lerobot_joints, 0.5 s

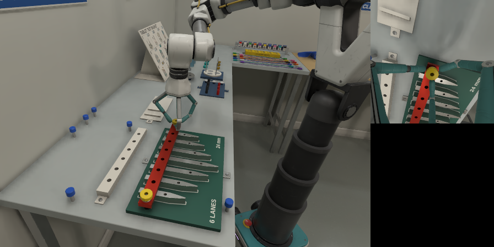R joints 61 59 -91 128 62 -80 -67, 417 -221 29, 0 0 -100, -75 66 0, 34, tips 0 -23 167, 21 12 167, -21 12 167. Torso joints 473. Base. Camera 618 404 473, -30 -79 -54, -95 31 7
{"j1.pos": 60.7, "j2.pos": 59.2, "j3.pos": -90.5, "j4.pos": 128.1, "j5.pos": 61.7, "j6.pos": -79.7, "j7.pos": -67.0, "grip.pos": 20, "thumb_x.pos": 0.0, "thumb_y.pos": -23.4, "thumb_z.pos": 167.0, "index_x.pos": 20.7, "index_y.pos": 12.1, "index_z.pos": 167.2, "middle_x.pos": -20.5, "middle_y.pos": 11.6, "middle_z.pos": 167.2, "t1.pos": 473.0, "forward.pos": 0.0, "left.pos": 0.0, "turn_left.pos": 0.0}

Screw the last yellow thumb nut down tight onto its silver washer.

{"j1.pos": 67.2, "j2.pos": 59.2, "j3.pos": -98.1, "j4.pos": 128.3, "j5.pos": 62.6, "j6.pos": -76.5, "j7.pos": -137.1, "grip.pos": 20, "thumb_x.pos": 0.0, "thumb_y.pos": -22.8, "thumb_z.pos": 166.8, "index_x.pos": 20.8, "index_y.pos": 12.2, "index_z.pos": 167.1, "middle_x.pos": -20.6, "middle_y.pos": 11.5, "middle_z.pos": 167.3, "t1.pos": 472.9, "forward.pos": 0.0, "left.pos": 0.0, "turn_left.pos": 0.0}
